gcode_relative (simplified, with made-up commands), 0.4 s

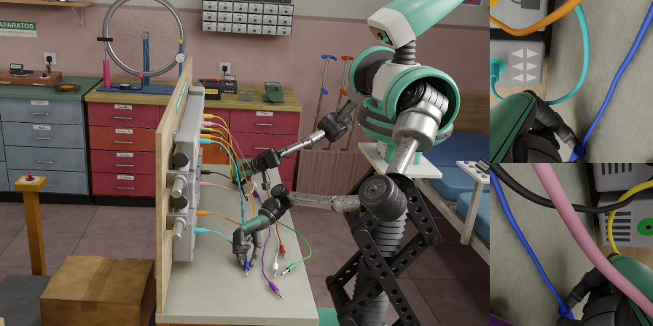R 468 -275 834, -1 -68 -74, 100 -1 0, 1, tips 15 36 125, 15 63 126, 7 43 74, -10 40 66, -21 39 60. L 467 288 834, 1 69 -72, -100 1 0, 4, tips 15 -32 125, 16 -58 127, 6 -44 74, -10 -40 66, -21 -39 59. Base. Camera 561 1454 1590, -6 -93 -36, -100 4 6

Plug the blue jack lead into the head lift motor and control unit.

T1 G91 G1 X0.5 Y0.3 Z0.6 A0.0 B0.0 C0.0 S0.0
T1 M100 (thumb) 0.2 7.3 -1.3
T1 M100 (index) 1.2 -6.3 -1.2
T1 M100 (middle) 0.1 0.1 -5.3
T1 M100 (ring) 0.1 0.0 -4.4
T1 M100 (little) 0.5 0.2 -2.5
T2 G91 G1 X0.0 Y0.0 Z0.0 A0.0 B0.0 C0.0 S0.0
T2 M100 (thumb) 0.9 -10.7 -3.7
T2 M100 (index) 1.2 10.5 -3.0
T2 M100 (middle) 0.1 -0.1 -4.8
T2 M100 (ring) 0.1 -0.6 -4.7
T2 M100 (little) 0.9 0.1 -3.6
